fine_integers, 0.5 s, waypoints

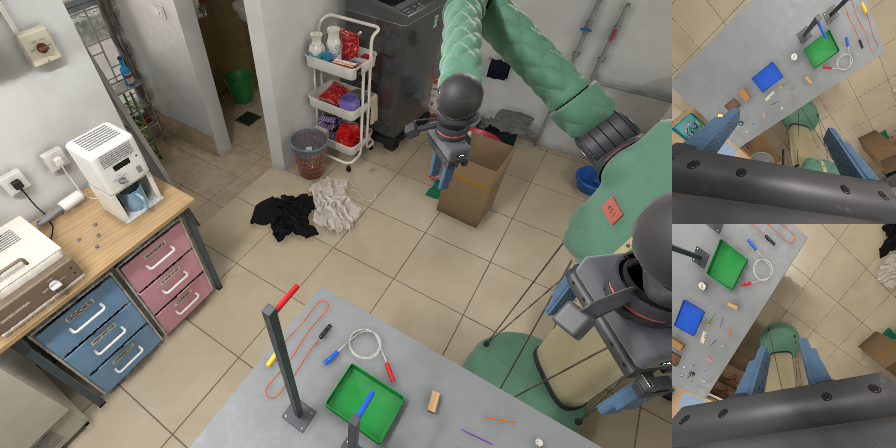R 599 -112 625, 1 0 -100, 13 -99 0, 39. L 608 390 790, 0 0 -100, 0 -100 0, 110. Camera 911 551 1238, -6 -67 -74, -99 12 -2
59925,-11219,62517,-31317,-2105,-228,3932,60752,38997,79004,31403,-10,-19,11000

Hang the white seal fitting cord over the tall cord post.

69219,-6583,45191,-30771,-5192,-825,3932,60736,39024,78960,31411,-8,-7,11000
